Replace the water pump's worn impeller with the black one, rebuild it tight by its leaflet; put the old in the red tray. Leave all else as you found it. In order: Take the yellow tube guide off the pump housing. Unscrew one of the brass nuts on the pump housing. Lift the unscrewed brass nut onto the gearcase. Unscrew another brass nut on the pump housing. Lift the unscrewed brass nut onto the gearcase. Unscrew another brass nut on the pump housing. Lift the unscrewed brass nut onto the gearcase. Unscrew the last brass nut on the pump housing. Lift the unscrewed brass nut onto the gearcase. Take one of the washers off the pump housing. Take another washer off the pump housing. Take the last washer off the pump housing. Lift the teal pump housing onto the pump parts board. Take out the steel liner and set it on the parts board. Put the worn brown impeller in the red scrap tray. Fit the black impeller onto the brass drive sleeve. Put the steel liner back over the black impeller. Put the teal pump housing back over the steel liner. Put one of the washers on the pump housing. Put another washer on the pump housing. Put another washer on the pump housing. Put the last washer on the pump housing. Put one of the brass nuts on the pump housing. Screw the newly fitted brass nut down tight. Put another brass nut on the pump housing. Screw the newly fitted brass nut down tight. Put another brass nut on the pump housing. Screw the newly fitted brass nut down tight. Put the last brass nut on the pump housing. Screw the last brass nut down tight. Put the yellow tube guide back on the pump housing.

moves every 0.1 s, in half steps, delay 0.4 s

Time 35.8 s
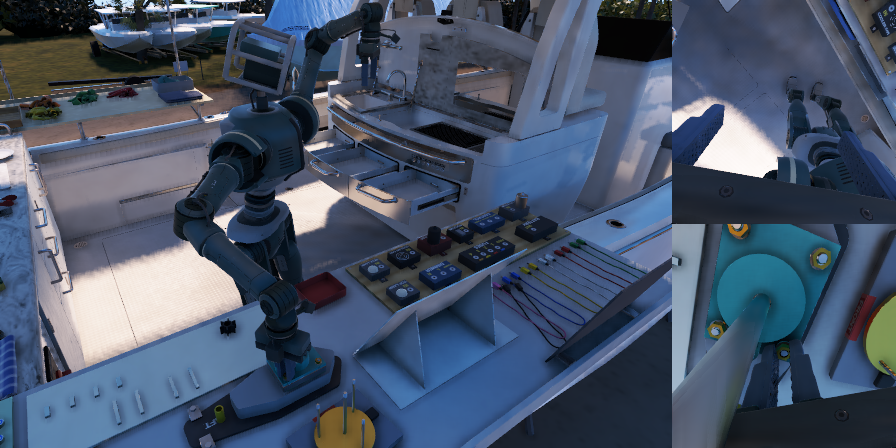C531 R472697418500600500598500480012e418623467 L527585644500600500470500405110e480559696

R500500500500602500500
R503500500500608500500
R499502501500610500500
R500500500500594500491
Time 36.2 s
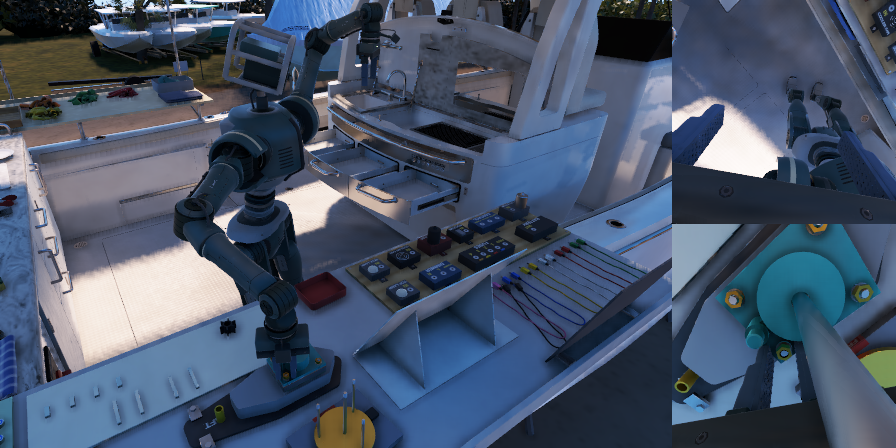C531 R471697418500600500600500495018e418623467 L527585644500600500470500405110e480559696

R499500499500516500500
R497500500500434500500
R497500500500398500500
R500500500500392500496
